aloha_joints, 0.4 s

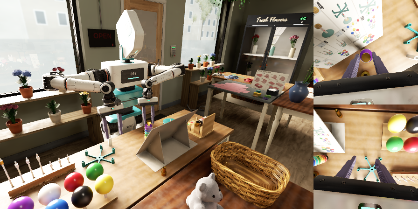R joints 111 70 -109 116 -90 82 -128, 433 -331 218, 15 -1 -99, -10 -99 0, 68. L joints 100 8 -101 106 85 -75 77, 396 -52 182, 20 -9 -98, -38 -92 0, 44. Torso joints 400. Base. Camera 1174 -702 733, -68 63 -38, 67 74 3
[1.748, 0.140, -1.767, 1.846, 1.478, -1.302, 1.337, 0.35, 1.946, 1.216, -1.910, 2.027, -1.566, 1.434, -2.239, 0.53, 0.400, 0.000, 0.000, 0.000]

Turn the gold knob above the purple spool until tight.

[1.740, 0.113, -1.748, 1.798, 1.513, -1.350, 1.580, 0.35, 1.945, 1.216, -1.910, 2.027, -1.566, 1.434, -2.239, 0.53, 0.400, 0.000, 0.000, 0.000]
